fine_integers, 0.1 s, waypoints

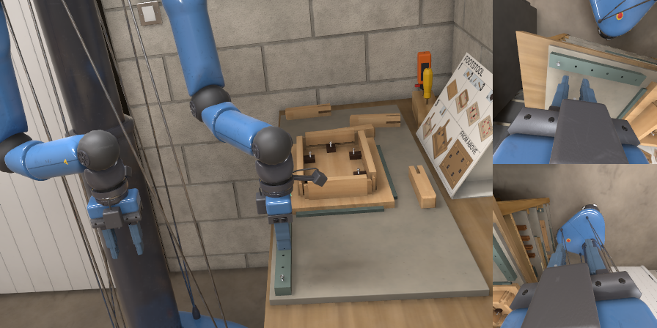R 306 -134 167, 0 0 -100, -50 -87 0, 40. L 456 150 115, -1 1 -100, -79 61 1, 25. Base. Camera 1193 -375 753, -76 47 -44, 58 80 -13
30552,-13406,16685,-30343,8105,-75,3994,45592,15040,11509,13827,-28158,-165,2482,0,0,0

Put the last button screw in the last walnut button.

30546,-13363,16695,-30338,8104,-68,3994,48055,11631,8049,13143,-28538,1,2482,-4,6,-4
